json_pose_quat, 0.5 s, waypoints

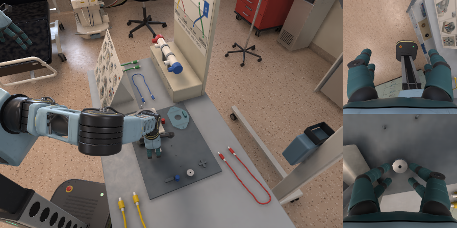R 198 -524 31, 0 1 -100, -96 -29 0, 37, tips 18 -27 131, 19 27 131, -19 27 131, -19 -27 131. L 446 138 356, 0 0 -100, 0 -100 0, 112, tips 19 66 131, 19 -66 131, -19 -66 131, -19 66 131. Base. Camera -233 -677 848, 62 10 -78, 16 -99 0
{"right": {"position": [0.198, -0.524, 0.031], "rotation": [0.002, -0.804, 0.595, 0.001], "gripper": 0.037, "thumb": [0.018, -0.027, 0.131], "index": [0.019, 0.027, 0.131], "middle": [-0.019, 0.027, 0.131], "ring": [-0.019, -0.027, 0.131]}, "left": {"position": [0.446, 0.138, 0.356], "rotation": [0.001, -1.000, 0.000, 0.001], "gripper": 0.112, "thumb": [0.019, 0.066, 0.131], "index": [0.019, -0.066, 0.131], "middle": [-0.019, -0.066, 0.131], "ring": [-0.019, 0.066, 0.131]}, "base": [0.000, 0.000, 0.000]}

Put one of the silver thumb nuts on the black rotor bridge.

{"right": {"position": [0.197, -0.524, 0.027], "gripper": 0.024, "thumb": [0.018, -0.018, 0.131], "index": [0.019, 0.022, 0.131], "middle": [-0.019, 0.022, 0.131], "ring": [-0.019, -0.022, 0.131]}, "left": {"rotation": [0.000, -1.000, 0.000, 0.000]}}
